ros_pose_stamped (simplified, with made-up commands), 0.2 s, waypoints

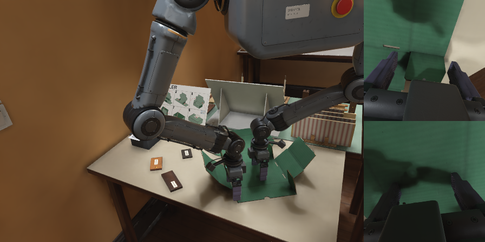R 222 -12 795, 0 0 -100, 100 -2 0, 94. L 112 129 821, -1 0 -100, -100 3 1, 94. Base. Camera -652 327 1565, 88 -4 -48, -10 -99 -11
right_pose: {position: {x: 0.2222, y: -0.0124, z: 0.7948}, orientation: {x: -0.715, y: -0.699, z: -0.001, w: 0.001}}
right_gripper: {position: 0.0940}
left_pose: {position: {x: 0.1124, y: 0.1292, z: 0.8211}, orientation: {x: 0.697, y: -0.717, z: -0.002, w: 0.001}}
left_gripper: {position: 0.0940}
base: {forward: 0.0000, left: 0.0000, turn_left: 0.000}

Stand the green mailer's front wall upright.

right_pose: {position: {x: 0.2216, y: -0.0138, z: 0.7869}, orientation: {x: -0.715, y: -0.699, z: -0.001, w: 0.001}}
left_pose: {position: {x: 0.1221, y: 0.1296, z: 0.8267}, orientation: {x: 0.697, y: -0.717, z: -0.002, w: 0.001}}
base: {forward: 0.0001, left: 0.0002, turn_left: 0.000}
